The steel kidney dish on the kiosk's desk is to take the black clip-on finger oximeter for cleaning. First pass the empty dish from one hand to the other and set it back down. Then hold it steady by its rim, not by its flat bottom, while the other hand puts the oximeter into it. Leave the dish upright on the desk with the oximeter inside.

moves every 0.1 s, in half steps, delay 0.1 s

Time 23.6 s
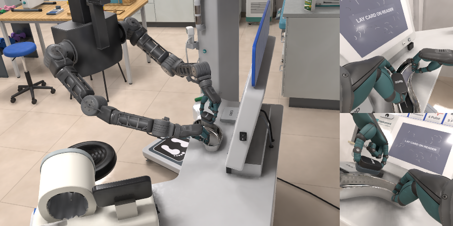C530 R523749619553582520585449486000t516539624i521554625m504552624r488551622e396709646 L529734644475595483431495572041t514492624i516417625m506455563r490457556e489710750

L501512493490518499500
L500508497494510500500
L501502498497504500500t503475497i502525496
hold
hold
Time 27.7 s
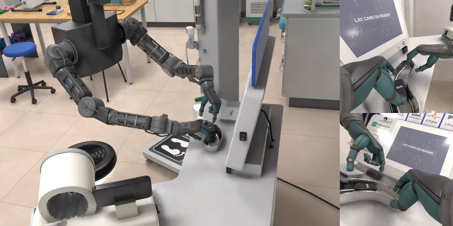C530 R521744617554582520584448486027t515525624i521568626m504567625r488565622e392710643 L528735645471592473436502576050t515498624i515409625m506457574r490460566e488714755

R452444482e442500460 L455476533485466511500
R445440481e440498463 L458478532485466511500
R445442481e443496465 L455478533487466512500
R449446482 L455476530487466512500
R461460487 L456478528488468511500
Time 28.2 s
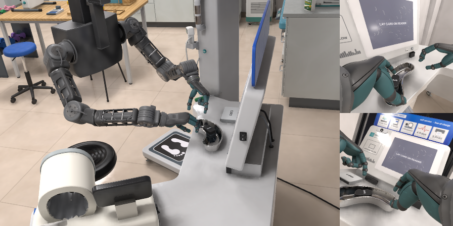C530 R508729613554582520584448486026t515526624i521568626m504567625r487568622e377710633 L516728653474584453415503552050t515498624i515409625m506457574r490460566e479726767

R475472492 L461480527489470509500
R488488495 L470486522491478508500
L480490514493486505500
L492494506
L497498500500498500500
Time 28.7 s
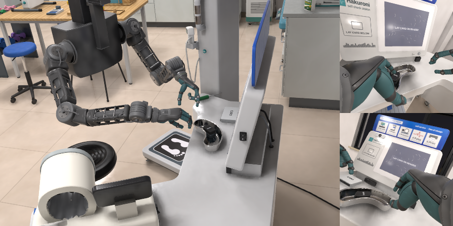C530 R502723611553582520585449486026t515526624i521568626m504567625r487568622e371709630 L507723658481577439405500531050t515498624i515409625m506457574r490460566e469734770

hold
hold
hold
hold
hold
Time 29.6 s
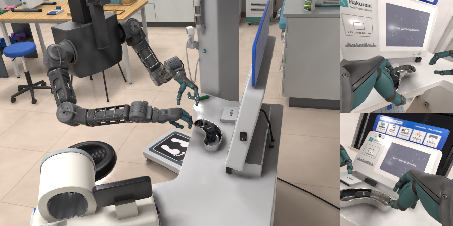C530 R502723611553582520584448486026t515526624i521568626m504567625r487568622e371709630 L507723658481577439405500530050t515498624i515409625m506457574r490460566e469734770

done
